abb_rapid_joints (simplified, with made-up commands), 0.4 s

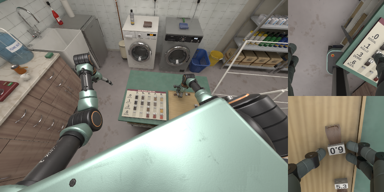R joints 10 35 56 37 -72 7, 419 -537 24, 1 0 -100, 89 -46 0, 34, tips 0 -26 145, 12 25 147, -12 24 146. L joints 44 -17 60 -12 -105 99, 615 91 251, 0 0 -100, 0 -100 0, 126, tips 0 75 145, 12 -74 147, -12 -74 147. Torso joints 945. Base. Head -24 60. Camera 116 -29 829, 45 -20 -87, -41 -91 0
T_ROB_R: MoveAbsJ [9.9,34.9,56.2,36.5,-71.7,7.5], v10, fine, tool0;
T_ROB_R: g_MoveTo 34.0;
T_ROB_R: Set_thumb [0.0,-26.2,145.3];
T_ROB_R: Set_index [11.5,25.2,146.6];
T_ROB_R: Set_middle [-11.5,24.5,146.2];
T_ROB_L: MoveAbsJ [43.8,-16.8,60.4,-12.5,-105.1,98.6], v10, fine, tool0;
T_ROB_L: g_MoveTo 126.1;
T_ROB_L: Set_thumb [0.0,75.1,145.4];
T_ROB_L: Set_index [11.5,-74.1,146.5];
T_ROB_L: Set_middle [-11.5,-74.1,146.5];
Set_torso [945.0];
Set_base [0.0,0.0,0.0];
Set_head [-24.0,60.0];

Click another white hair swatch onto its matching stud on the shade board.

T_ROB_R: MoveAbsJ [9.8,34.9,56.3,36.6,-71.7,7.5], v10, fine, tool0;
T_ROB_R: g_MoveTo 24.7;
T_ROB_R: Set_thumb [0.0,-21.7,145.3];
T_ROB_R: Set_index [11.5,20.7,146.7];
T_ROB_R: Set_middle [-11.5,21.0,146.2];
Set_base [0.3,0.0,0.0];
